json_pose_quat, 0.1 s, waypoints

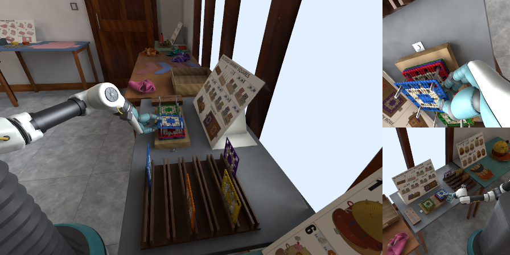R 503 -378 78, 86 -48 -20, -16 13 -98, 1, tips 15 38 124, 23 54 125, 6 54 125, -10 43 56, -22 42 51. Base. Camera -1 -700 445, 78 29 -56, 37 -93 3
{"arm": {"position": [0.503, -0.378, 0.078], "rotation": [0.330, -0.380, 0.677, -0.537], "gripper": 0.001, "thumb": [0.015, 0.038, 0.124], "index": [0.023, 0.054, 0.125], "middle": [0.006, 0.054, 0.125], "ring": [-0.010, 0.043, 0.056], "little": [-0.022, 0.042, 0.051]}, "base": [0.000, 0.000, 0.000]}

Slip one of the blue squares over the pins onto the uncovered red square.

{"arm": {"position": [0.504, -0.379, 0.073], "rotation": [0.329, -0.380, 0.698, -0.510], "gripper": 0.000, "thumb": [0.015, 0.050, 0.120], "index": [0.022, 0.049, 0.123], "middle": [0.006, 0.048, 0.121], "ring": [-0.010, 0.044, 0.055], "little": [-0.021, 0.041, 0.052]}, "base": [-0.001, 0.000, 0.001]}
